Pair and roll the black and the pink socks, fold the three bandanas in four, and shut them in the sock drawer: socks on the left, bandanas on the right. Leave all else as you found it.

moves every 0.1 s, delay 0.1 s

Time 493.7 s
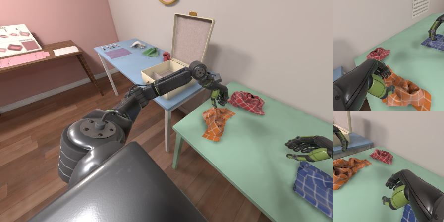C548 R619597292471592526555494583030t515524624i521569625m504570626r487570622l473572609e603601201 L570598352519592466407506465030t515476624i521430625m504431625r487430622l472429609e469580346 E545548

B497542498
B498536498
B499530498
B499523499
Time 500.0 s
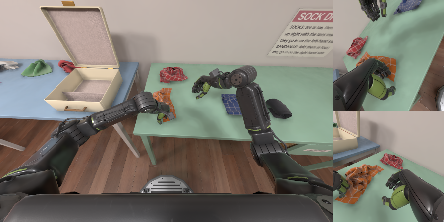C552 R542596359461592498480494598030t515524624i521569625m504570626r487570622l473572609e594600283 L498623335494599491446489416035t515479624i521429625m504428625r487428622l472426609e416589297 E500552

L500503499
L499503499
L499502499
L499502499
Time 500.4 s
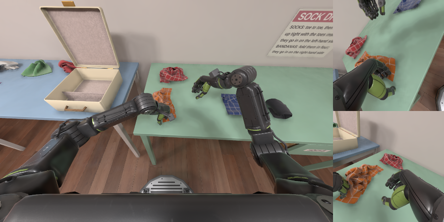C552 R542596359461592498480494598030t515524624i521569625m504570626r487570622l473572609e594600283 L498625335494599491446489416035t515479624i521429625m504428625r487428622l472426609e416590296 E500552

L500502499
L500502499
L500502499
L499503499
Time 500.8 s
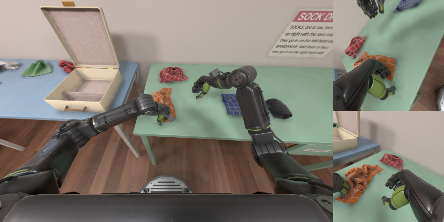C552 R542596359461592498480494598030t515524624i521569625m504570626r487570622l473572609e594600283 L498626335494599491446489416035t515479624i521429625m504428625r487428622l472426609e416591296 E500552

hold
L499499499
hold
Li500499500
Li500499500
Li500499501
hold
Li500499501
L499500497
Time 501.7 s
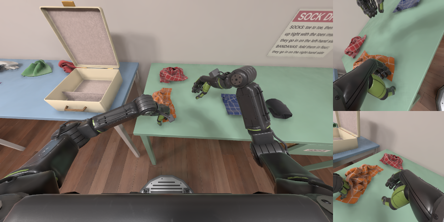C552 R542596359461592498480494598030t515524624i521569625m504570626r487570622l473572609e594600283 L498627335494599491446489416035t515479624i521429625m504428625r487428622l472426609e415591296 E500552

L498500494
L497500490i500499500
L497500488
L496500486
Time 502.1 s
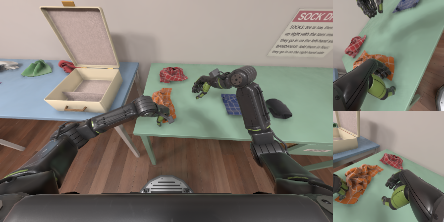C552 R542596359461592498480494598030t515524624i521569625m504570626r487570622l473572609e594600283 L497627333494599491446490416036t515479624i521427626m504428625r487428622l472426609e414591295 E500552

L495500485
L495500485
L496499485
L496499485i500501499
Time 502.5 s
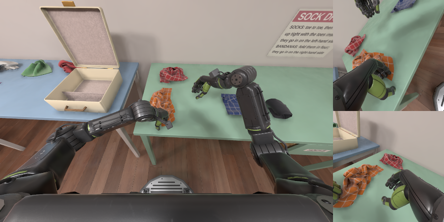C552 R542596359461592498480494598030t515524624i521569625m504570626r487570622l473572609e594600283 L495627328494599491446490416036t515479624i521427626m504428625r487428622l472426609e412592293 E500552

L496500485
L496499485
L496498486
L496499487
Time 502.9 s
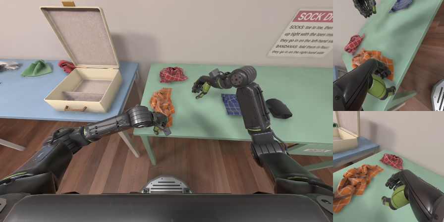C552 R542596359461592498480494598030t515524624i521569625m504570626r487570622l473572609e594600283 L494627321494599491446489416035t515479624i521428625m504428625r487428622l472426609e410593290 E500552

L497500489
L498500491
L498500494
L499500497
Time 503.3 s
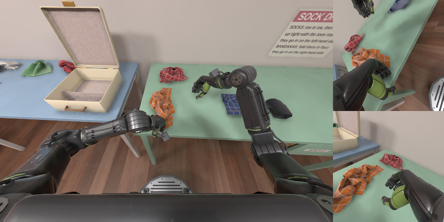C552 R542596359461592498480494598030t515524624i521569625m504570626r487570622l473572609e594600283 L493627317494599491446489416035t515479624i521428625m504428625r487428622l472426609e408594288 E500552

hold
hold
L501495500i500500501
L503491502
L508490509502495502500
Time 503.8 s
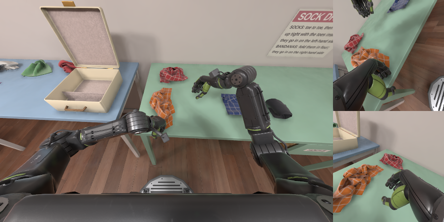C552 R542596359461592498480494598030t515524624i521569625m504570626r487570622l473572609e594600283 L493626316494599491446489416035t515479624i521428625m504428625r487428622l472426609e408594288 E500552

L514491516503490504500
L517494520503488505500
L517497520502488505500
L512500515502492503500
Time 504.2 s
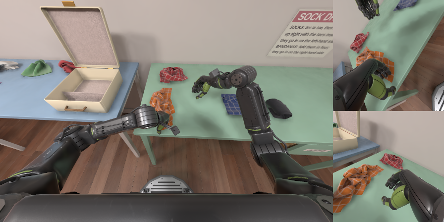C552 R542596359461592498480494598030t515524624i521569625m504570626r487570622l473572609e594600283 L498623323490599493457490410035t515479624i521428626m504428625r487428622l472426609e418594295 E500552

L506502509501497501500
L501501504
hold
hold
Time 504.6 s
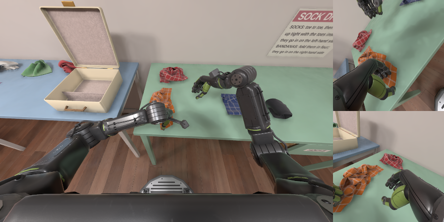C552 R542596359461592498480494598030t515524624i521569625m504570626r487570622l473572609e594600283 L501624328488599493464489407035t515479624i521428626m504428625r487428622l472426609e425594297 E500552

hold
L499500499
L499502499
L500503499
L500502499
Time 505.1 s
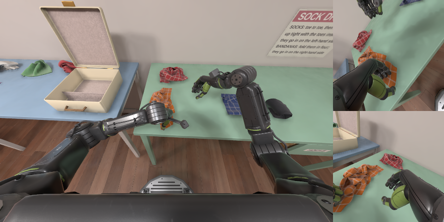C552 R542596359461592498480494598030t515524624i521569625m504570626r487570622l473572609e594600283 L501624328488599493464489407035t515479624i521428626m504428625r487428622l472426609e424594297 E500552

L500502499
L499502500
L499503500
L499503499
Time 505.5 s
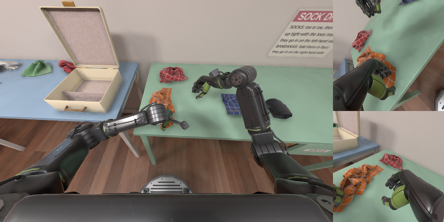C552 R542596359461592498480494598030t515524624i521569625m504570626r487570622l473572609e594600283 L501626328488599493464489407035t515479624i521428626m504428625r487428622l472426609e424595297 E500552

L499503499
L499503499
L499499499
hold
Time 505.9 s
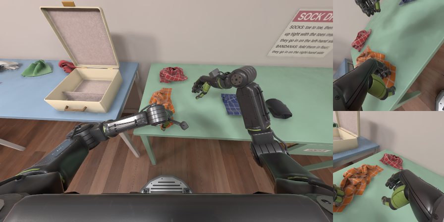C552 R542596359461592498480494598030t515524624i521569625m504570626r487570622l473572609e594600283 L501627328488599494464490407035t515479624i521429625m504428625r487428622l472426609e424595296 E500552

hold
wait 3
Li500500499
L499500499
L499501499
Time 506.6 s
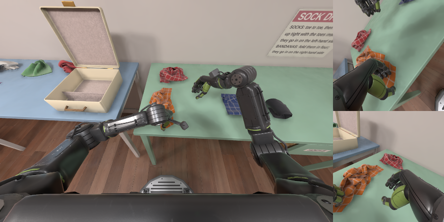C552 R542596359461592498480494598030t515524624i521569625m504570626r487570622l473572609e594600283 L501626328488599493464490407035t515479624i521428625m504428625r487428622l472426609e424595296 E500552

L499501499
L499502498
L498502496i500499501
L498502495
